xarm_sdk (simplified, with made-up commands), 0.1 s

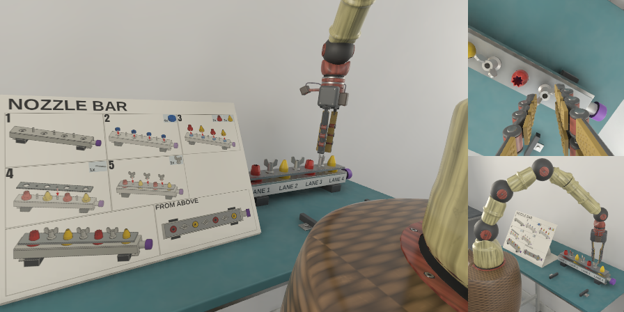R 588 -298 143, 0 0 -100, 59 -81 0, 25. Base. Camera 0 247 289, 89 -37 -25, -37 -93 6
arm.set_servo_cartesian([588.4, -297.7, 143.4, 179.9, -0.2, 36.1])
arm.set_gripper_position(163)
base.move(0.0, 0.0, 0.0)

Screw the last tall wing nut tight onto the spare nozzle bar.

arm.set_servo_cartesian([586.9, -297.5, 143.5, 179.7, 0.0, 65.2])
base.move(0.0, 0.2, 0.0)
